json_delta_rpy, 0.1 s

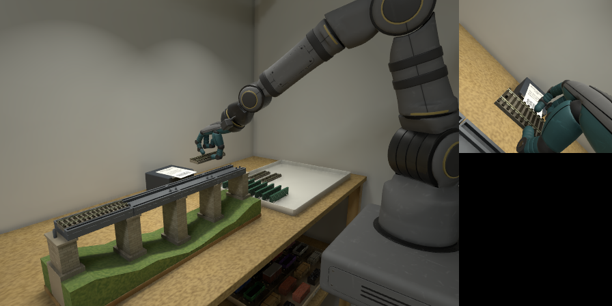R 535 103 1000, 20 4 -98, 98 1 20, 16, tips 14 19 91, 15 57 92, 5 38 53. Base. Camera 6 622 1181, 64 -74 -23, -76 -65 -1

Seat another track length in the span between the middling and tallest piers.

{"arm": {"position": {"x": -5.8, "y": 22.9, "z": 2.3}, "rotation": {"roll": 0.1, "pitch": -0.3, "yaw": 0.2}, "grip": 0.01}}
